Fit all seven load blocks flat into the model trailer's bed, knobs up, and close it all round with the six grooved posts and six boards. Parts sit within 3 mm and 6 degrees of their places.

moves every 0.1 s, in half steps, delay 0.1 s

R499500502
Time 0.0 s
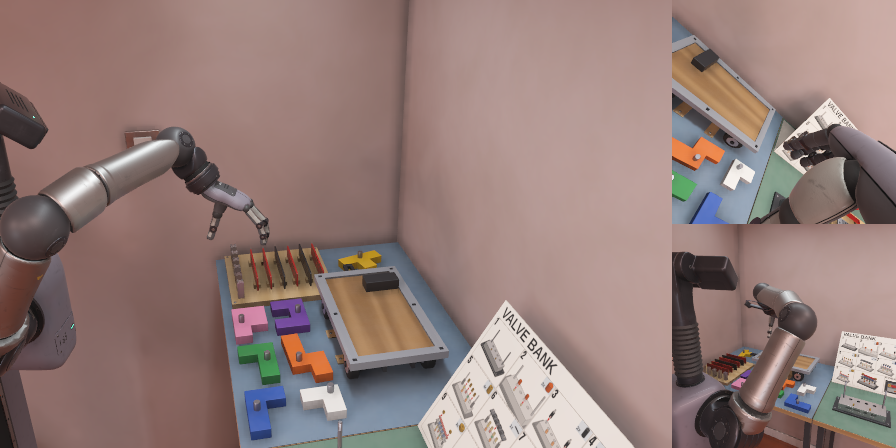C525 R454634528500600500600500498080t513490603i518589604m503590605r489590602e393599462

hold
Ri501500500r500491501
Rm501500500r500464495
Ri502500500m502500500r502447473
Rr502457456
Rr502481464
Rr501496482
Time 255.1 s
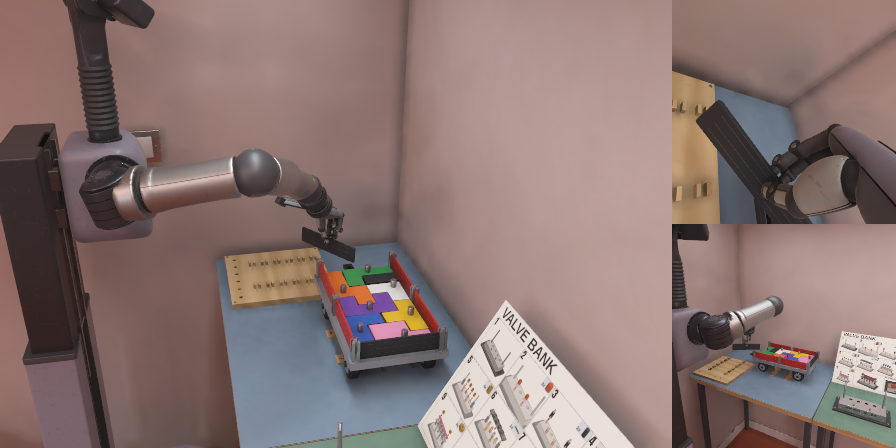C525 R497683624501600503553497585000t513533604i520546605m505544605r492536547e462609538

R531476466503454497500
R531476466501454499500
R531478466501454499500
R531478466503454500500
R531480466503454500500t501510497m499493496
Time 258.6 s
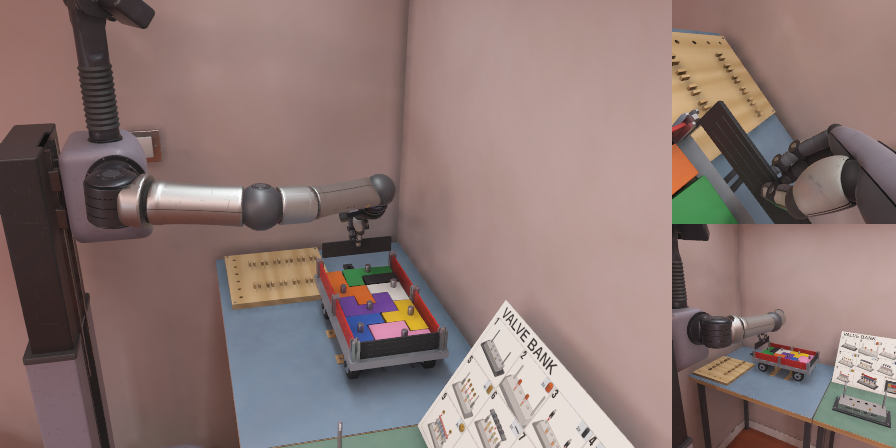C525 R513678608500600504468496595000t513532604i520546605m504544605r492536547e463627543

R499512501
hold
Rt499510497
R497498500500502500500
hold
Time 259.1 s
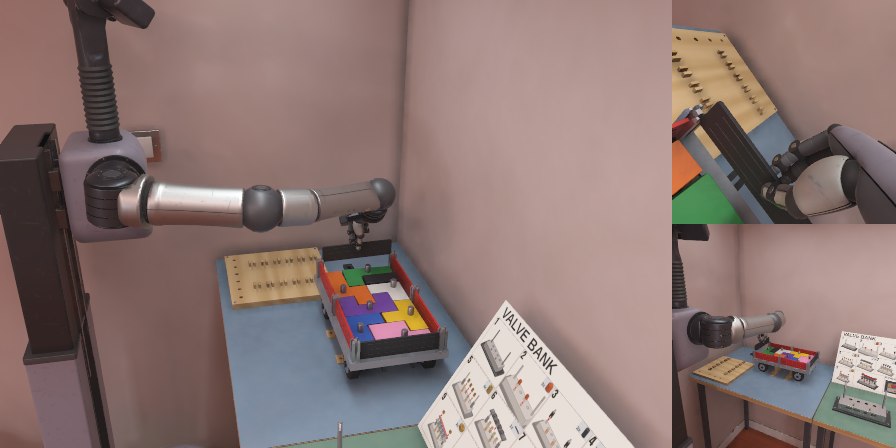C525 R514680608500600504468496595000t512532604i520546605m504544605r492536547e463627544

R497498500
hold
R497500503
R497508503499500501500
R497518503
R496528502
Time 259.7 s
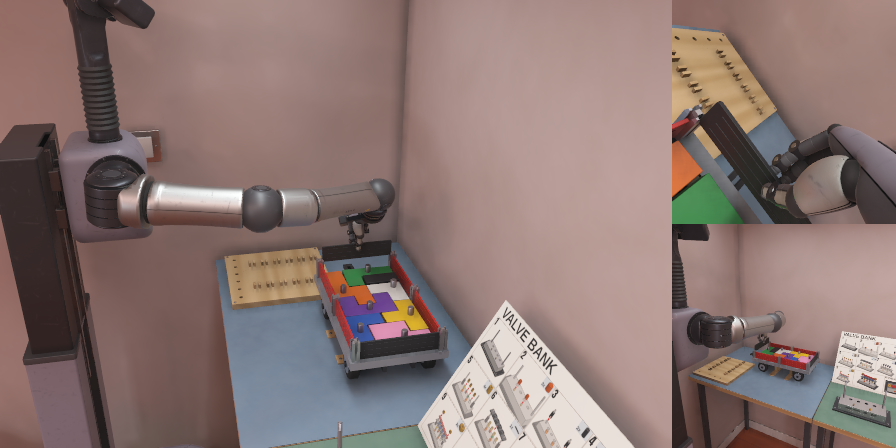C525 R513680608500600504469496595000t512532604i520546605m504544605r492536547e463628544

R497534500
R497534500
R497532500
R499524501
R499516501
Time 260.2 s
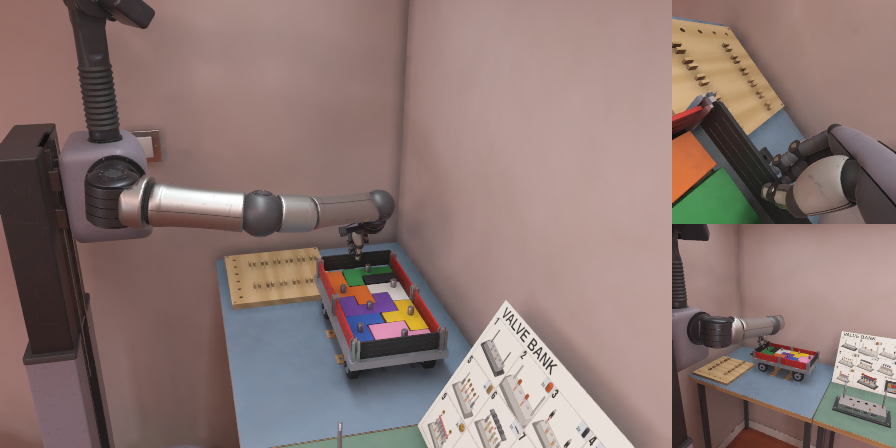C525 R513688607500600504469496595000t512532604i520545605m504544605r492536547e463632546

R497510503
R497506500
R497502500
hold
hold
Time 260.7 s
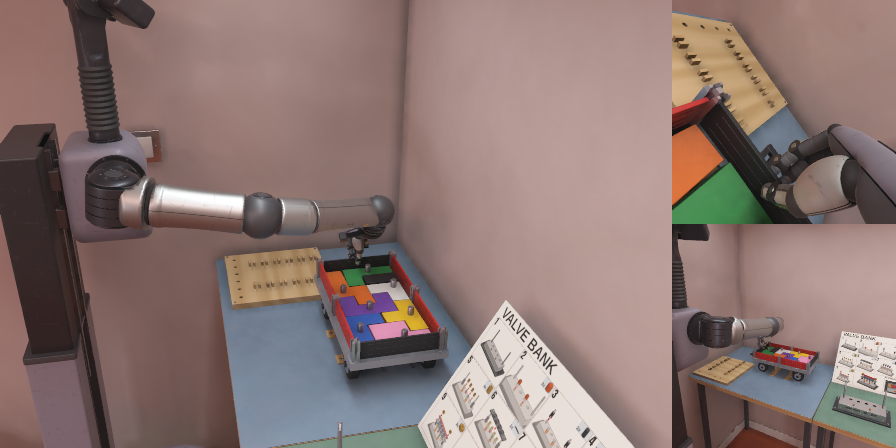C525 R513690608500600504469496595000t512532604i520545605m504544605r492536547e463632546

Rt500507498i499497499m500496498
R499498501t500502500i500499500m500499500
Rt500499500i500501500m500501500
R499496501
R499486501t500499500i500502500m500502500
R496470502t500501500i500500499m500499500e501492487
R487448505t500495500i500505500m500506500
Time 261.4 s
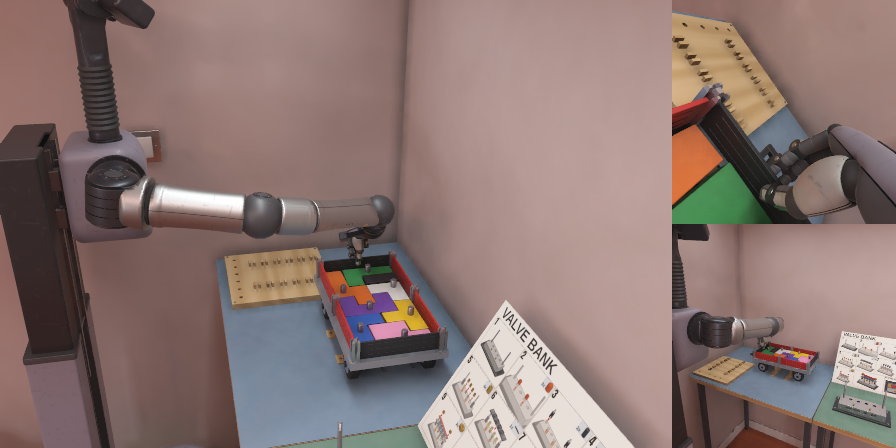C525 R514689608500600504469496595004t512530605i520547605m505546605r492536547e463632546

R475432509t500487499i500514500m500515500r500499504
R450420519497500500500t500479499i500520501m500519500r500498505
R423420527t500477500i500522501m500519501r500498506
R402422535497500500500i500516500m501517500r500499505
R393428540e494452454
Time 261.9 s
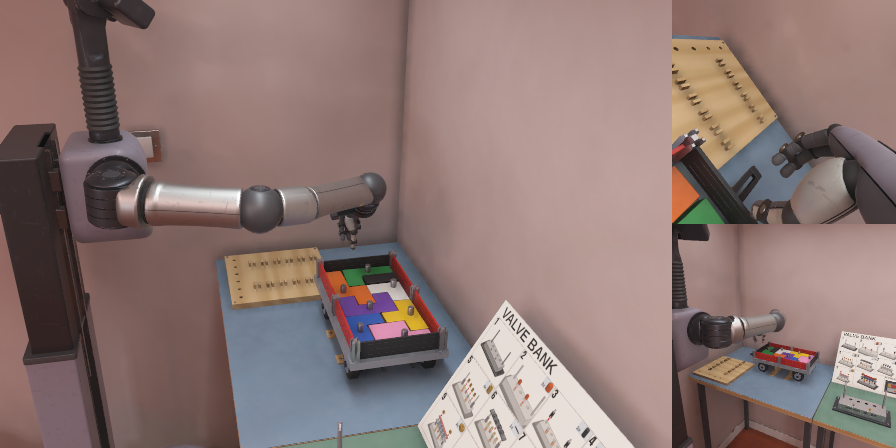C525 R505674611500600502469498595047t512508605i520570606m505567606r492534553e463622535

R390434542497500500500e492454465
R390440542e493462478
R395450539
R406462533499500501500
R430480525
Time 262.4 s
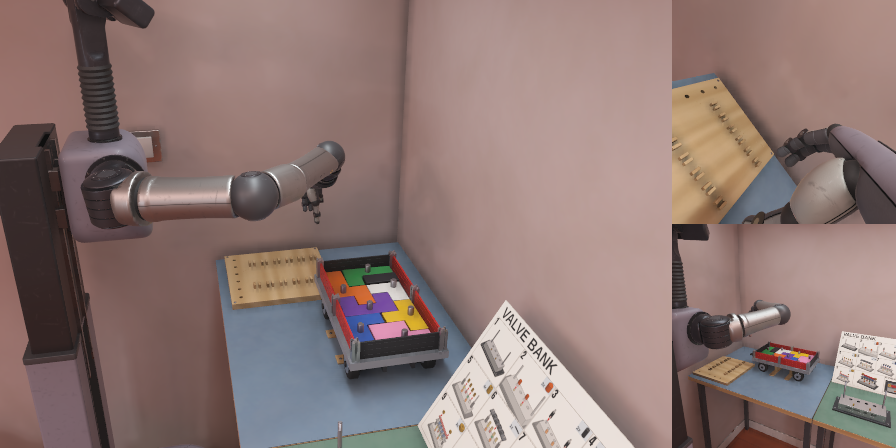C525 R482661619501600501469499595060t512503605i520576605m505575605r492534555e461613530

R454496517
R476504511
hold
hold
hold
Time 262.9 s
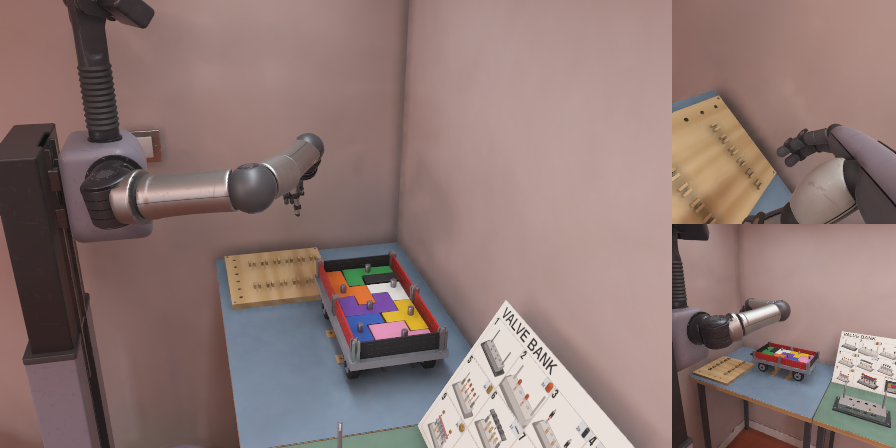C525 R474660622500600500469500595060t512503605i520576605m506576605r492534555e461612531

hold
hold
hold
hold
hold
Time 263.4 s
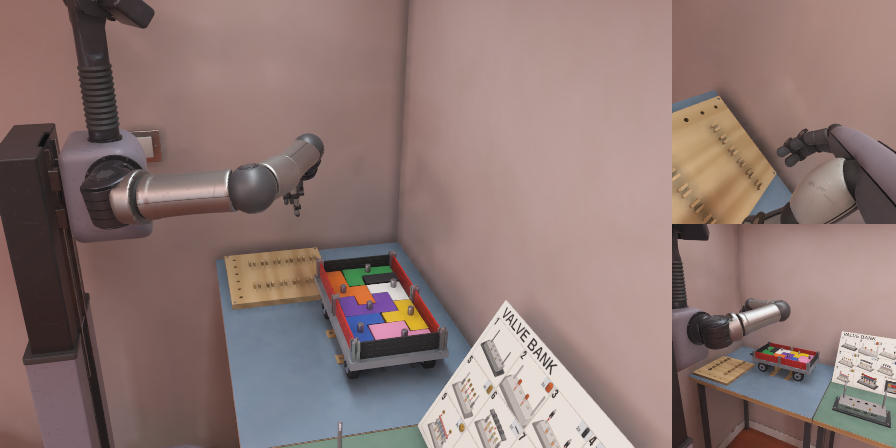C525 R474660622500600500469500595060t512503605i520576605m506576605r492534555e461612531

hold
hold
hold
hold
hold
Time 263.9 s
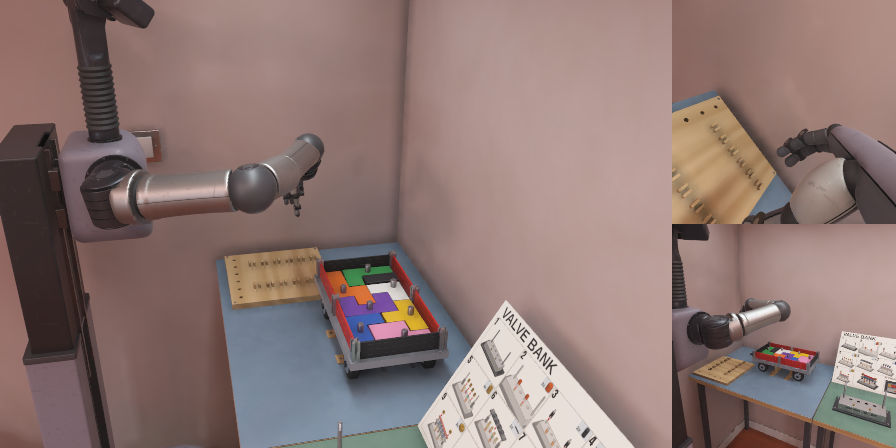C525 R474660622500600500469500595060t512503605i520576605m506576605r492534555e461612531

done
